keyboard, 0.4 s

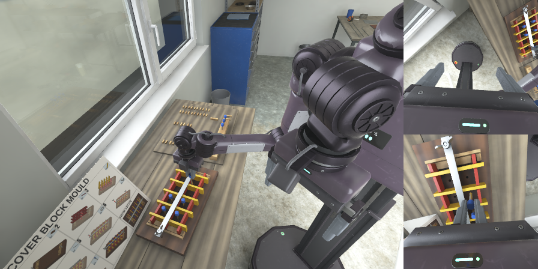R -83 701 541, 0 100 0, 89 0 -46, 14. L 146 334 191, 0 100 0, -55 0 84, 110. Base. Camera 854, -4 66 75, 100 5 0

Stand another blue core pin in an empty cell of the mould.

R> a10 f37 s17 x14
